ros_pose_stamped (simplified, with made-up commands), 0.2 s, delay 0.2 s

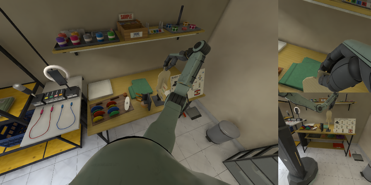R 691 -337 1243, 1 39 -92, 100 7 4, 0, tips 18 49 148, 30 66 149, 6 67 149, -14 52 67. Base. Head -10 49. Camera 105 -13 1679, 64 -11 -76, -17 -99 0
pose: {position: {x: 0.6908, y: -0.3371, z: 1.2430}, orientation: {x: -0.665, y: -0.720, z: -0.149, w: 0.129}}
gripper: {position: 0.0000}
thumb: {thumb_x: 0.0184, thumb_y: 0.0491, thumb_z: 0.1482}
index: {index_x: 0.0297, index_y: 0.0662, index_z: 0.1493}
middle: {middle_x: 0.0062, middle_y: 0.0666, middle_z: 0.1488}
ring: {ring_x: -0.0135, ring_y: 0.0521, ring_z: 0.0670}
base: {forward: 0.0000, left: 0.0000, turn_left: 0.000}
head: {pan: -0.173, tilt: 0.859}

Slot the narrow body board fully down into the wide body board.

pose: {position: {x: 0.6916, y: -0.3404, z: 1.2317}, orientation: {x: -0.665, y: -0.719, z: -0.151, w: 0.136}}
gripper: {position: 0.0005}
thumb: {thumb_x: 0.0206, thumb_y: 0.0791, thumb_z: 0.1342}
index: {index_x: 0.0270, index_y: 0.0498, index_z: 0.1419}
middle: {middle_x: 0.0069, middle_y: 0.0527, middle_z: 0.1419}
